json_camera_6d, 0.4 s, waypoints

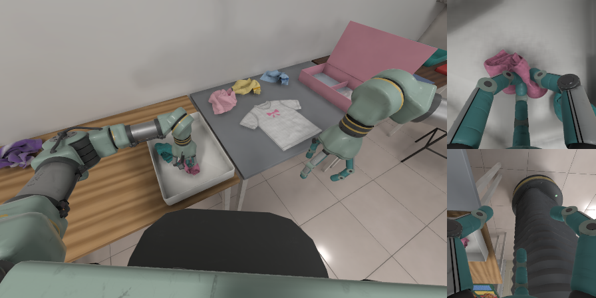R 275 57 497, -15 69 71, 1 72 -69, 89, tips 0 -53 147, 46 26 146, -46 26 147. L -155 65 718, -6 64 77, -84 38 -38, 5, tips 0 19 147, 5 -2 145, -5 -3 146. Base. Head 3 52. Camera 1426, 0 -62 -79
{"right": {"position": [0.275, 0.057, 0.497], "rotation": [0.989, 0.097, 0.110, 0.007, 0.722, -0.692], "gripper": 0.089, "thumb": [0.000, -0.053, 0.147], "index": [0.046, 0.026, 0.146], "middle": [-0.046, 0.026, 0.147]}, "left": {"position": [-0.155, 0.065, 0.718], "rotation": [0.537, 0.666, -0.517, -0.841, 0.381, -0.383], "gripper": 0.005, "thumb": [0.000, 0.019, 0.147], "index": [0.005, -0.002, 0.145], "middle": [-0.005, -0.003, 0.146]}, "base": [0.000, 0.000, 0.000], "head": [0.049, 0.900]}

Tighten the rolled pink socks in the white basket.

{"right": {"position": [0.275, 0.057, 0.497], "rotation": [0.989, 0.096, 0.110, 0.007, 0.723, -0.691], "gripper": 0.090, "thumb": [0.000, -0.053, 0.147], "index": [0.046, 0.027, 0.146], "middle": [-0.046, 0.027, 0.147]}, "left": {"position": [-0.167, 0.080, 0.707], "rotation": [0.513, 0.677, -0.527, -0.845, 0.292, -0.447], "gripper": 0.000, "thumb": [0.000, 0.006, 0.141], "index": [-0.008, 0.005, 0.137], "middle": [0.009, 0.005, 0.137]}, "base": [0.000, 0.000, 0.000], "head": [0.048, 0.900]}
